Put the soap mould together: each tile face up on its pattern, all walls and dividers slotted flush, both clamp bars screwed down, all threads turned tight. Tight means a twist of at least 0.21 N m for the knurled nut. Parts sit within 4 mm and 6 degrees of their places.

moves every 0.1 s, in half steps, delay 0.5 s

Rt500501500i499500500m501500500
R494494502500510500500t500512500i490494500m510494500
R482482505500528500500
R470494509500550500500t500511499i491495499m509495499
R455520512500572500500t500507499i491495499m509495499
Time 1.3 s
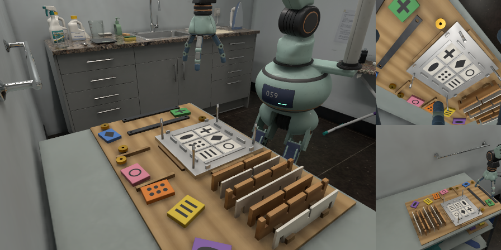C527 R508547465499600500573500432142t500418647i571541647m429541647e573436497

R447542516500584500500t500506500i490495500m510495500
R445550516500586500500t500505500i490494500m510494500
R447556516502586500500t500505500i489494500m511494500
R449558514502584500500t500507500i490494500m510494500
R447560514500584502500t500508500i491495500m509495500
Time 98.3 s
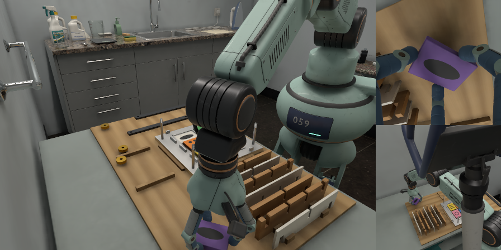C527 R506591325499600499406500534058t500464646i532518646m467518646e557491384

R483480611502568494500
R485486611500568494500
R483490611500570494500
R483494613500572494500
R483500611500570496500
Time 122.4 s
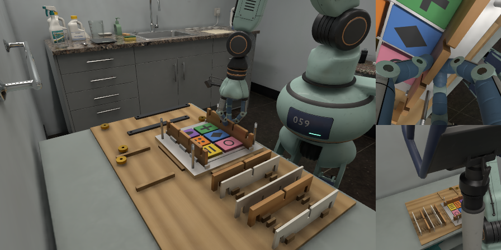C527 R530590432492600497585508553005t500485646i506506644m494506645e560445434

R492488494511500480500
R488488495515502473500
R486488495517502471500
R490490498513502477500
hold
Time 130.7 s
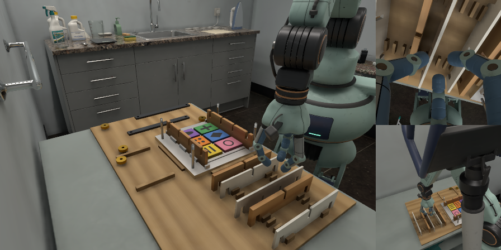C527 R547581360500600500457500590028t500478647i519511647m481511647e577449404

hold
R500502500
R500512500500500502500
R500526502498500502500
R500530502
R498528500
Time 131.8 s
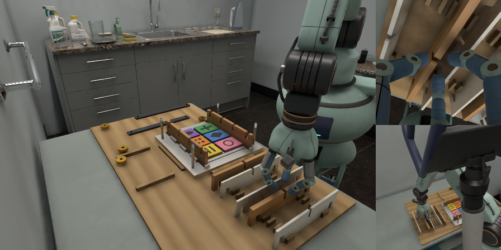C527 R549591353500600499447500585028t500478647i519511647m481511647e575456395

Rt500505500i495497500m505497500
Rt500506500
Rt500506500i495497500m505497500
Rt500506500i495497500m505497500
Rt500506500i495497500m505497500
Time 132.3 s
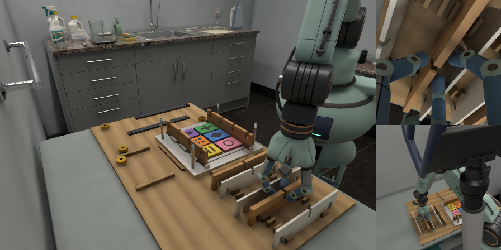C527 R548595353500600499447500585028t500478647i519511647m481511647e574459393

Rt500500499i499499499m505496499
Rm506496499
Rm506495499
Rt500506498i495497498m503497498
Rt500511496i490494496m506495495
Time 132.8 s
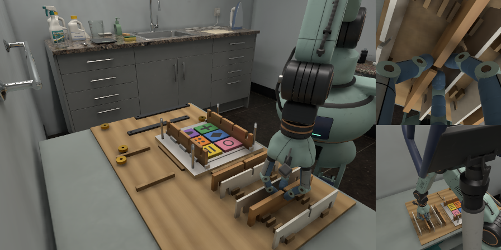C527 R548595353499600499447500585015t500485647i513508647m487508647e574459393

Rt500515494i486492493m510492492
Rm510491492
R500498500i493492495
R500482500i494491495m508490493
R500464502m508490494
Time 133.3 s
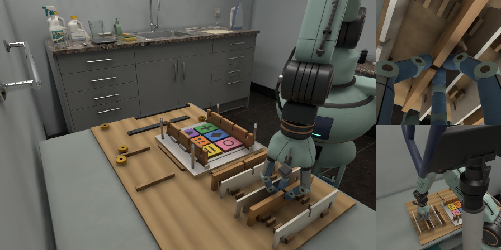C527 R548595353499600499447500585010t500484647i511507646m492506647e574459393

R498444508
R491432516
R478432537500498500500i494490495m506490494
R467440561498498498500
R459454576498498498500
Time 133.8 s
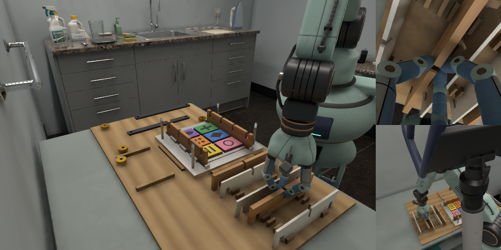C527 R548592353499600499447501585005t500486647i507506645m494506645e574458394

R454466586498498498500
R452480588i495490495m505490495
R452488590500500498500
R452496588498502498500
R454500584498502498500
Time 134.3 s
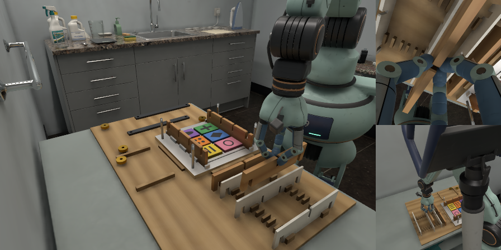C527 R543575363500600498446502584005t500485647i507505645m494505645e578447406

R461506574t500514493i496490495m504490495
R465512564500502500500
R474518547500502500500
R483520531i497489496m503490496
R491514516500500500500
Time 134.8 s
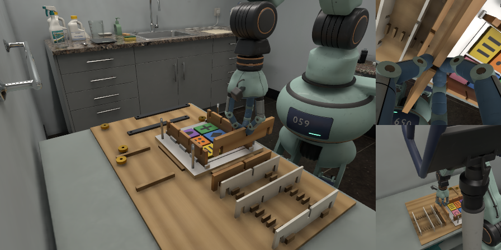C527 R530571388502600495446505584005t500485647i507505645m494505645e575441420

hold
hold
hold
R498506500498502500500
R496512500496504500500
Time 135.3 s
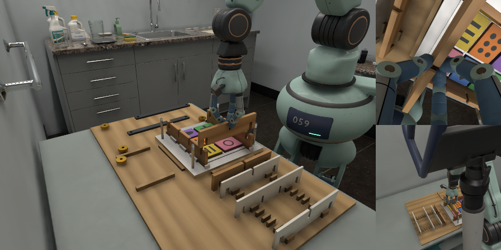C527 R523575401503600495447506585005t500485647i507505645m494505645e569442425

R496516500
R498516500
R500518500
R502522500
R500522500
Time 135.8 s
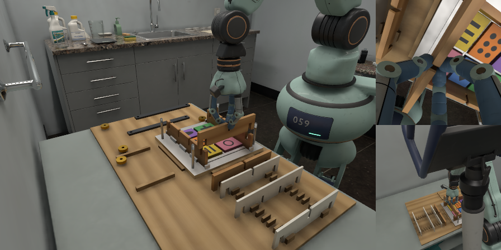C527 R523577402503600493448507585005t500485647i507505645m494505645e568443425

R500518500
hold
R500502500
Rt500515492i498490496
hold
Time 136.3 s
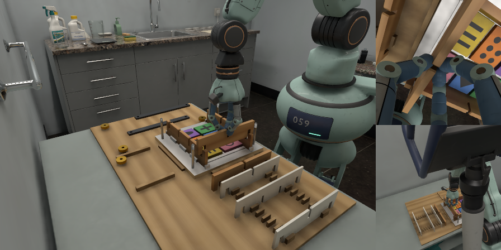C527 R522582402503600493449508585005t500485647i507505645m494505645e564446424

hold
hold
R500500500500500502500
hold
hold
R500502500
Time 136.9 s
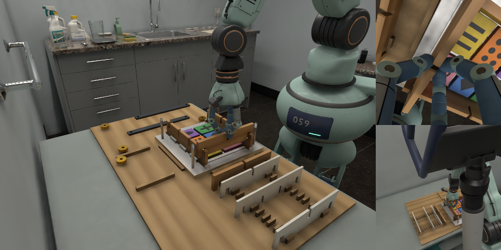C527 R522584402503600493449508585005t500485647i507505645m494505645e563447423

R500508500
R500512498502500502500
R500514498
R500514500
R500514502
R500510500
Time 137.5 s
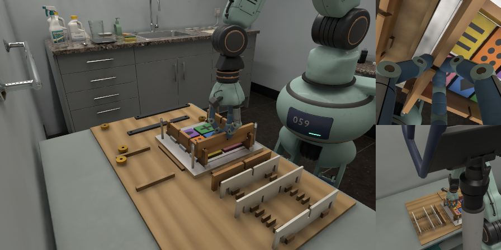C527 R522584402502600493448507585005t500485647i507505645m494505645e563447423

R500508500
R500508500
R500508500
R500508500
R500506500
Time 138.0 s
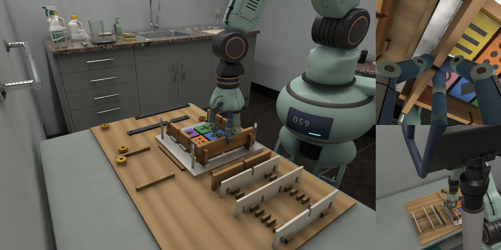C527 R522588402501600494448506585005t500485647i507505645m494505645e561449422

R500504500
hold
hold
Rt500508496i498495498m502495498
Rt500500501i499500500m501500500
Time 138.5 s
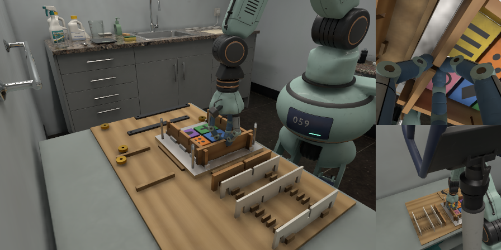C527 R522590402501600494448506585005t500485647i507505645m494505645e559451421

Rt500498500i502501500m498501500
Rt500496500i504502500m496502500
Rt500493499i509504500m489505500
Rt500493499i511505501m488505501
Rt500497499i508504501m491503501
Rt500501500m496501501
R500488498500496500500t500502500i502500501
R502466498500490500500
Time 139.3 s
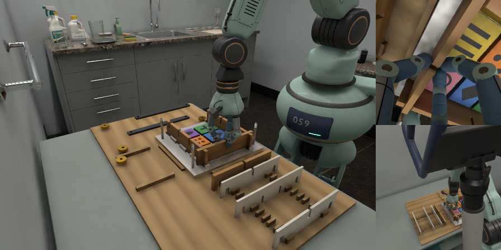C527 R522591402501600494448506585011t500481647i509507645m491507645e559451421

R504458492500470500500
R507468484500442500500
R507480480502424500500
R507488478502418500500
R509492478502416500500
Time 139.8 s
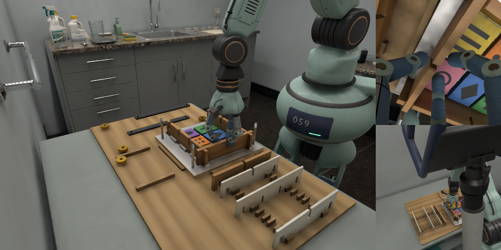C527 R522589401501600494446506584027t500478647i519511646m481511646e559450421

R509494480500418500500
R511496478500416500500
R511498478500418502500
R509498478500418502500
R509500478500416502500
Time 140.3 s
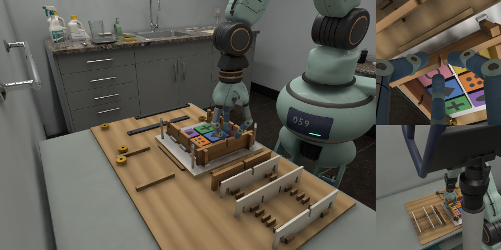C527 R524582397504600496408505538028t500478647i519511646m481511647e565447421

R511502478500416500500
R509502478498416500500
R509502478498418502500
R509502480498420502500
R511504480498418502500
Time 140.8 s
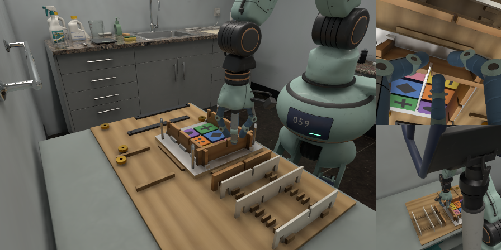C527 R527581391503600500408503461028t500478647i519511646m481511647e567447418

R511506478498416500500
R509508478498416500500
R509510478498418500500
R509514480498420500500
R509518482498428500500
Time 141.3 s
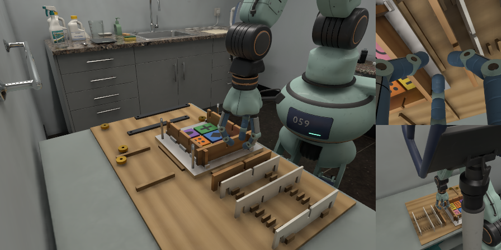C527 R529581385501600501462502407028t500478647i519511646m481511647e568447414

R507516486498448500500
R502508494498476500500
hold
hold
hold
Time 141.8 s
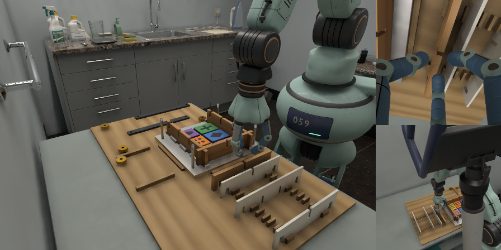C527 R532584380500600501538500407028t500478647i519511646m481511647e569449411

R500514502500500500500
R502528504500498500500
R500530502
R500528500
R500522500
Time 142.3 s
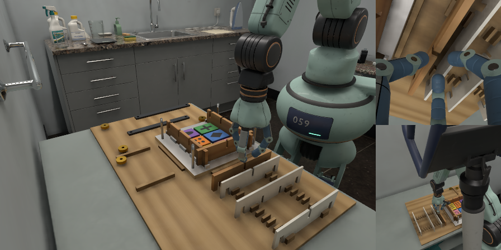C527 R533586378500600500553500415028t500478647i519511646m481511647e568450409

R500516500
R500508500
hold
R500500500
hold
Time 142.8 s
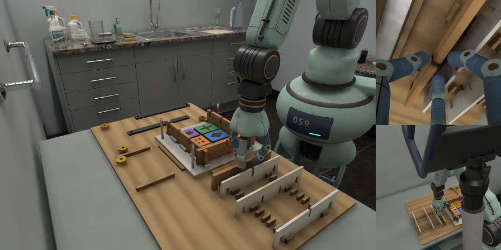C527 R533593379500600500554500416028t500478647i519511646m481511647e565454407

Rt500505500i496498500m504498500
hold
Rt500505500i496498500m504498500
Rt500505500i496498500m504497500
Rt500505500i496498500m504497500
Rt500501500i496498500m505497500
Ri495497500m500500499
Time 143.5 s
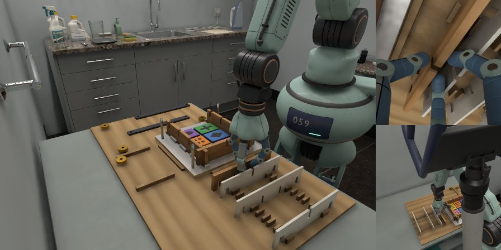C527 R533594379500600500554500416024t500480647i518510647m483510647e564455406

Ri495496499m499500499
Ri495496499
Ri495496499
Rt500501499i495496499
Ri495496499
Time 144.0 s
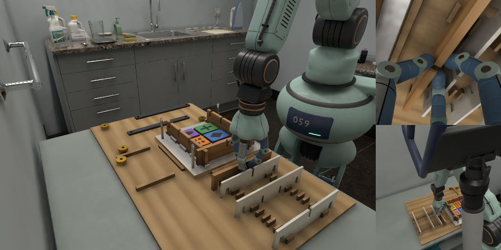C527 R533594379500600500554500416014t500484647i513508647m488508647e564455406

Rt500504498i496497497m503499499
Rt500509496i492494494m508496496
Rt500513494i488491491m512493493
Ri489491492m511493494
R500496500t500512495m507494496
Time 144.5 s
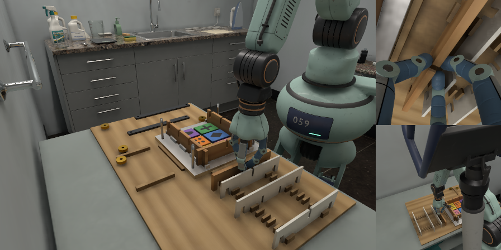C527 R533594379500600500554500416012t500483647i508506648m486508646e564455406

R500480500i490490492
R500458500
R498436506
R491420518t500512494i491490493m508494495
R478422539502500500500
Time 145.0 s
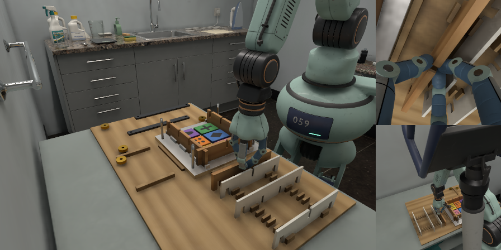C527 R533594379500600500554500416005t500485646i504506645m492506644e564455406

R465430560
R454442578504502500500
R448460588504502502500
R446474592504502502500
R446484592
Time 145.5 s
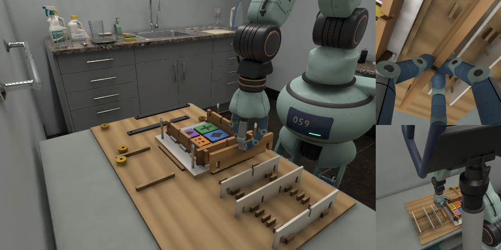C527 R531579382500600500554500416005t500485647i504506645m491505644e570447413

R444494596504502502500
R446502596i492490494
R446508594504500502500
R448516588
R454524578504500502500
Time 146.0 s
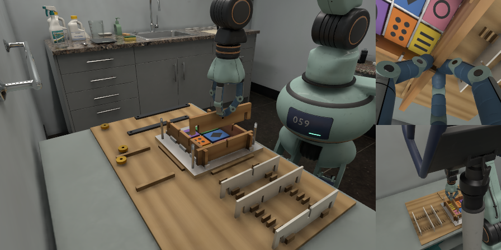C527 R518567404499600502553502415005t500485647i504506645m492505644e572440426

R461530566
R472532545
R485532525502498502500
R493520512i493489494
hold
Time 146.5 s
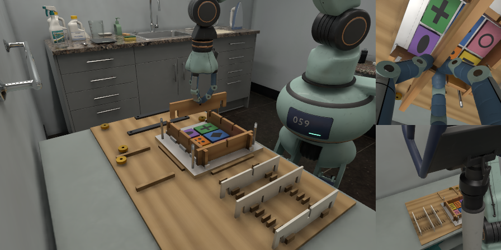C527 R504569430498600504552504415005t500485647i504506645m492505644e565442435

hold
hold
R502504500502496500500
R506510502504492500500
R506514502
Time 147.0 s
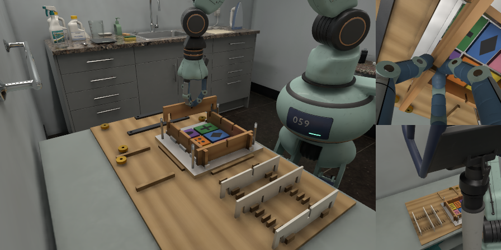C527 R499576439497600505553506415005t500485647i504505645m492505644e557447439

R502516500
R500520500
R500522500
R500520500
R500516500
R500510500
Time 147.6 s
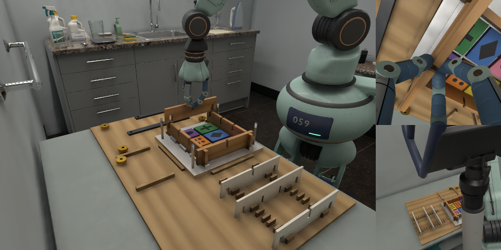C527 R499577439497600507556508417005t500485647i504505645m492505644e556447438

hold
hold
hold
R500500500500498500500t500513493i494489494
hold
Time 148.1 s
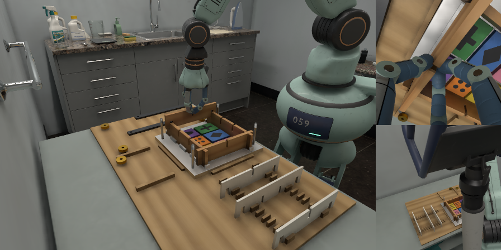C527 R499583439497600507556508417005t500485647i504505645m492505644e553450438

hold
R498504500
R498508500
R500512500
R500514500
R500514500
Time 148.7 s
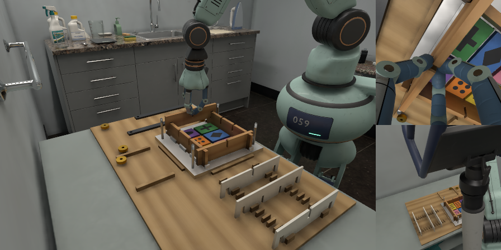C527 R499583439497600507556508418005t500485647i504505645m492505644e553451438

R500512500
R500512500
R500510500i495488494
R500508500
R500506500
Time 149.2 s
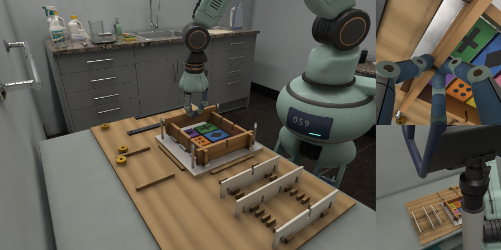C527 R499586439497600507556507418005t500485647i504505645m492505644e551452437

R500508500
R500508500
R500504500500498500500
hold
hold
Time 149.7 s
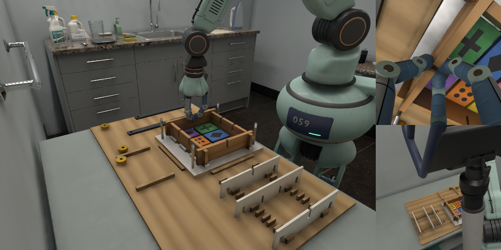C527 R499589439497600507556507418005t500485647i504505645m492505644e549454437

Rt500510495i496491496m506496496
Rt500503499i499497499m502499499
Rt500499500i501501500m499501500
Rt500497500i503502500m497502500
Rt500495500i505502500m496502500
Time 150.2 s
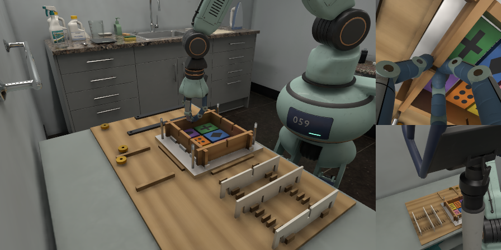C527 R499590439497600507557508418005t500485647i504505645m492505644e548455437

Rt500493499i514506500m493503501
Rt500495500i513505501m493503502
Rt500499500i509503501m494503502
R500496500
R500478498
R504458492
R517452469498502500500
R533456443
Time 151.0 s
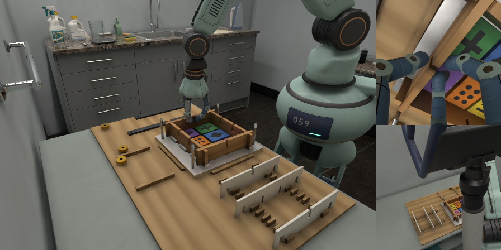C527 R499590439497600507557508418023t500477646i515510645m485509645e548455437

R543468424498504498500
R550480414
R550488408496502498500
R550494410
R552498410496502498500
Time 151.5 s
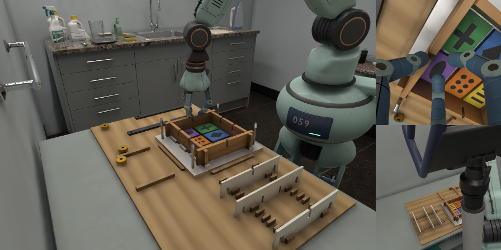C527 R501583436497600506556507418027t500478647i518511646m482511646e554450436

R552502408
R550506408496500498500
R550510410496500498500
R550514412496502498500
R548516416
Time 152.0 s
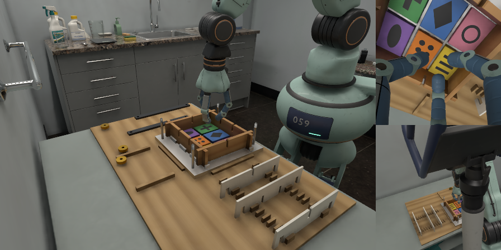C527 R514578413498600505555505416027t500478647i518511646m482511646e564445427

R541518426496500498500
R535522438496502498500
R524524455
R515524471
R509516484
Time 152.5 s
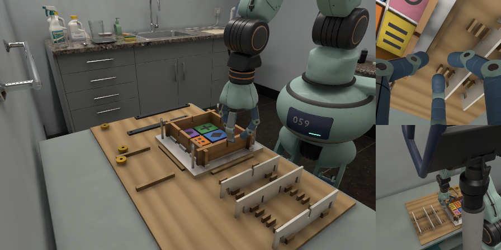C527 R528580387499600502554503416027t500478647i518511646m482511646e569446416

hold
hold
hold
R500514502t500502499i498499499m502499499
R502528502498498500500t500506498i494496498m506496498
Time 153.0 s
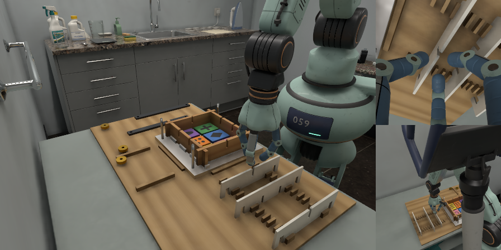C527 R536585372500600501553501415027t500478647i518511646m482511646e570451406

R502532500t500502499i499499499m502499499
R500528500t500505499i495496498m505497498
R500522500t500498501i503501501m497501501
R500516500t500502499i497498499m502499499
R500508500t500498501i503502502m497502502
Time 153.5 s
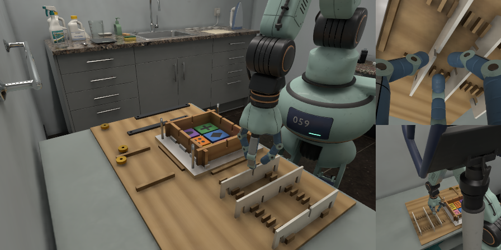C527 R537587372500600500553500415026t500478647i518511646m482511646e570452405

Rt500503499i497499499m503499499
Rt500506498i493496497m508496497
Rt500509496i488493494m512493494
Rt500501502i500500502m500500502
Rt500494503i507504504m495502504
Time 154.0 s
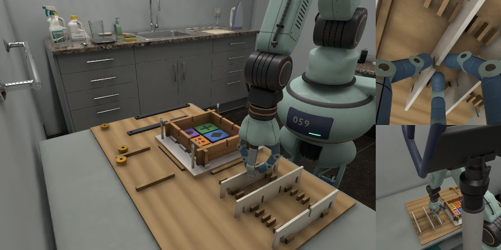C527 R537594372500600499553500415019t500482646i515508645m485508645e567456403

Rt500499501i503501502m497501502
Rt500507497i493495496m507495496
Rt500511495i487492493m512493493
Rt500502501i499500502m501500502
Rt500497501i506503503m495502503
